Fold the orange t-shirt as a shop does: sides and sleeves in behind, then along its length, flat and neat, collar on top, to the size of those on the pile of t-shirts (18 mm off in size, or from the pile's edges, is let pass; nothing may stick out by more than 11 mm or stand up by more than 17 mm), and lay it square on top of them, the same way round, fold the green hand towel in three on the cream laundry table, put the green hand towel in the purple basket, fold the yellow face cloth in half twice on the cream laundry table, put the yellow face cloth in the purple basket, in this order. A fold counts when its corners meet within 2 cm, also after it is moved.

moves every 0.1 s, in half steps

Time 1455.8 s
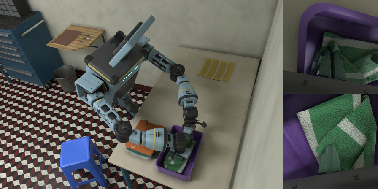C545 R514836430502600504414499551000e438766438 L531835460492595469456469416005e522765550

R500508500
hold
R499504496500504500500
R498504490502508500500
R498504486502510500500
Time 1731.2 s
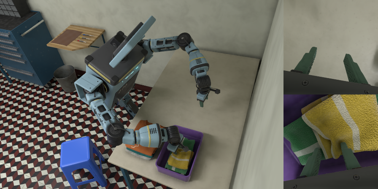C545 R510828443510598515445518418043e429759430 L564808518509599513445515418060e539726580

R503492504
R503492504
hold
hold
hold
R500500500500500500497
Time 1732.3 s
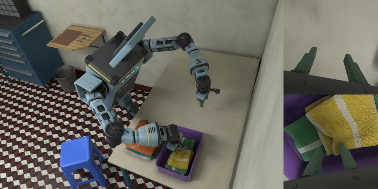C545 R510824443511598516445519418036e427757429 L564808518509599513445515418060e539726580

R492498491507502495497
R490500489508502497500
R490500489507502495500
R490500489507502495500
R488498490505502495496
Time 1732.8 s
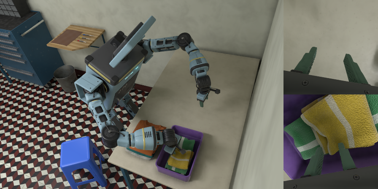C545 R507824440516596522445527421033e422759427 L564808518509599513445515418060e539726580

R490500489507502495500
R490502491507502495500
R492506491507502495500
R494508491507500495500
R495512495507500495500
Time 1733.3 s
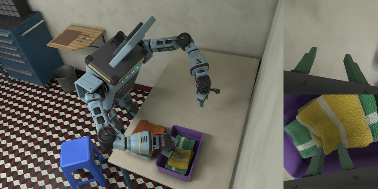C545 R505825437521594528445535424029e417761425 L564808518509599513445515418060e539726580

R498512498
R500508500
hold
R500504502
R500508502
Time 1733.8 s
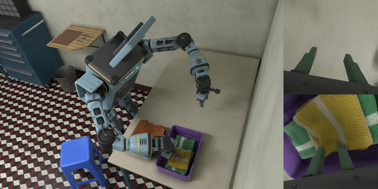C545 R505827437522593530445537425029e416762425 L564808518509599513445515418060e539726580

R500510502
R500508502
R502506502496500503500
R502506500493500505500
R502506502486500512500
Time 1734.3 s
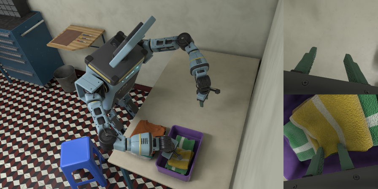C545 R505829438520594527445534424029e418762426 L564808518509599513445515418060e539726580

R503504504479500518504
R503502504475500518500e538474512
R503504504476500516503
R503502504482500513500
R502502502487500510504
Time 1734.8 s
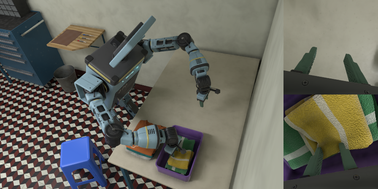C545 R506830439506600508442509419036e427758429 L564808518509599513445515418060e539726580

R503502504491500508500
R503502504494500503504
R503500504
R503500504
R502500502500500502500
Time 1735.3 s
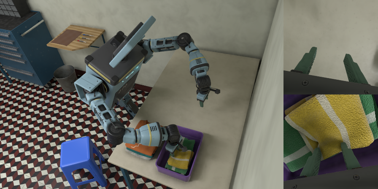C545 R506830439503600503441504419044e430757430 L564808518509599513445515418060e539726580

hold
hold
hold
hold
R500496502
R500494502
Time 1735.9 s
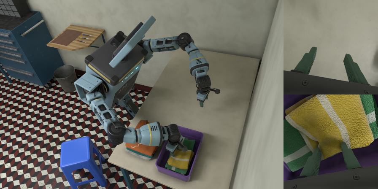C545 R506830440502600503441503419044e430757431 L564808518509599513445515418060e539726580

R500494500
R500494498
R500490500
R500488500
R500486500
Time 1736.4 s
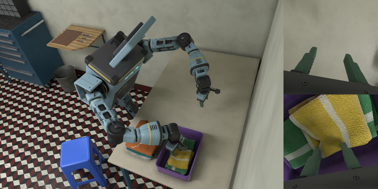C545 R507827440502600503441503419044e430756430 L564808518509599513445515418060e539726580

R498482500
R498480500
R500480500
R500480500
R500488500
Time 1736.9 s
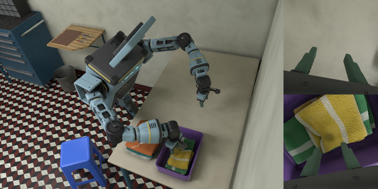C545 R506822440502600503441503419044e429753430 L564808518509599513445515418060e539726580

hold
hold
hold
R500492502500500500504
R503482504500500500511
R505472505
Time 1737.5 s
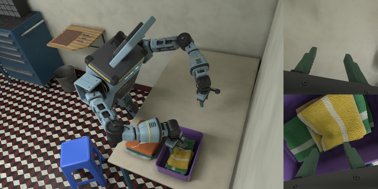C545 R507819440502600503441503419055e429752430 L564808518509599513445515418060e539726580

R506468509500500500508
R506464513
R507464517498498500509
R509464521
R510466525498500502508
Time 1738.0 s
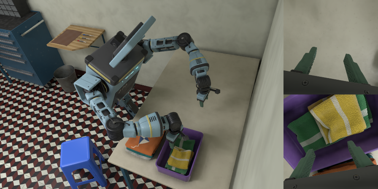C545 R509810444502600502442502419078e431748431 L564808518509599513445515418060e539726580

R513470528
R513472530498500500507
R513476532498500500500
R513478532498500502503
R510484525
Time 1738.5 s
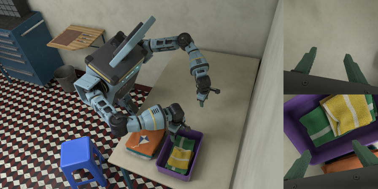C545 R512803453500600500442500419090e436744434 L564808518509599513445515418060e539726580

R507490519
hold
hold
R500500500
Re502490502
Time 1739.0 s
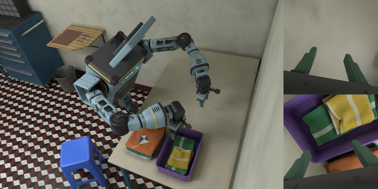C545 R513802455500600500441500419090e437743435 L564808518509599513445515418060e539726580

hold
hold
hold
hold
hold
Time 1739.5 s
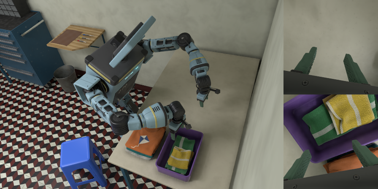C545 R513802455500600500442500419090e438742435 L564808518509599513445515418060e539726580

hold
hold
hold
hold
hold
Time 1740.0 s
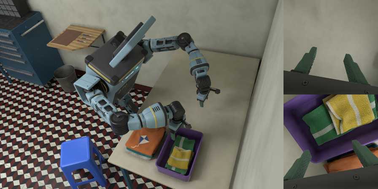C545 R513802455500600500442500419090e438742435 L564808518509599513445515418060e539726580

done
